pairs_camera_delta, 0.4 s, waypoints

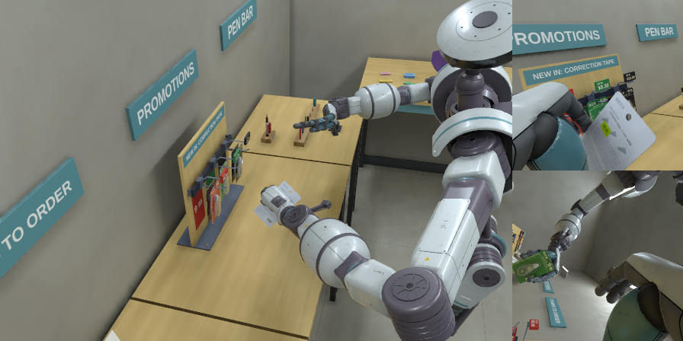R 185 -167 1781, -91 25 -33, 36 10 -93, 105, tips 21 -5 154, 33 120 155, 9 121 155. L 58 120 1538, -5 31 95, 67 72 -20, 45, tips 21 -12 153, 21 -99 155, 9 -56 80. Base. Camera 1183, -4 -83 -56

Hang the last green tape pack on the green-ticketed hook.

R: position x=-16 y=+57 z=-52 rotation rx=+1.5 ry=-29.1 rz=+1.1 grip=-1 thumb thumb_x=+0 thumb_y=+0 thumb_z=+0 index index_x=+0 index_y=+0 index_z=+0 middle middle_x=+0 middle_y=+0 middle_z=+0 | L: position x=+56 y=-48 z=+49 rotation rx=+9.1 ry=+6.3 rz=-27.0 grip=-15 thumb thumb_x=+0 thumb_y=-7 thumb_z=+0 index index_x=+0 index_y=+5 index_z=+0 middle middle_x=+0 middle_y=+1 middle_z=+0 | base forward=+0 left=+0 turn_left=+0.0
